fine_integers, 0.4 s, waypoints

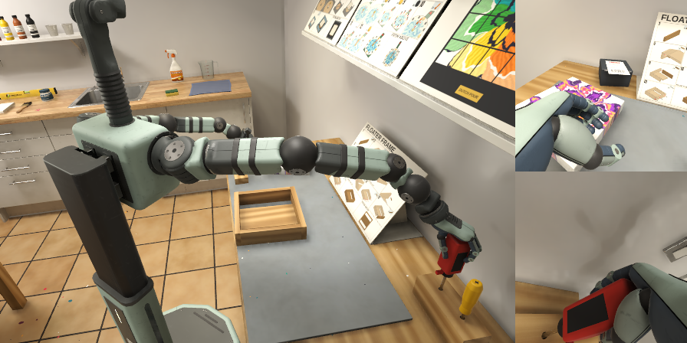R 327 -853 202, 1 -16 -99, 9 -98 16, 25, tips -17 18 97, 19 51 103, 6 61 105, -11 60 102. L 634 -110 122, -19 -77 -61, -98 17 9, 34, tips 13 -16 104, 17 -63 106, 3 -62 105, -11 -64 102. Base. Camera -398 -810 816, 68 52 -53, 57 -82 -7
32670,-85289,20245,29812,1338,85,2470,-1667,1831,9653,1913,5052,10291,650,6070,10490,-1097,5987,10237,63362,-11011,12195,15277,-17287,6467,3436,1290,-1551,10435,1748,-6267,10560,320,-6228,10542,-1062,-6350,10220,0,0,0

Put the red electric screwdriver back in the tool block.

32668,-85322,19278,29818,1328,95,973,722,6318,7952,1651,2926,9114,375,4554,9986,-838,5087,10013,63386,-11004,12178,15276,-17286,6463,3423,1308,-1561,10394,1744,-6260,10562,323,-6234,10539,-1059,-6355,10217,3,6,0
